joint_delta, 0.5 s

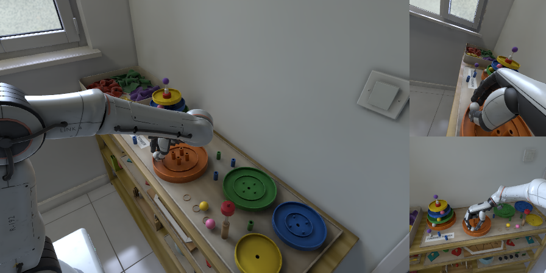R joints -2 10 111 32 82 -112, 495 215 73, -25 27 -93, 34 92 17, 20, tips 22 45 176, 33 85 178, 9 86 178, -14 61 80, -31 59 72. Torso joints 348. Base. Camera 215 -412 663, 49 62 -61, 79 -61 2

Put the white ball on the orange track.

R498512509514483488485t500503499i500498500m500497499r500499502l501499502 B500500500
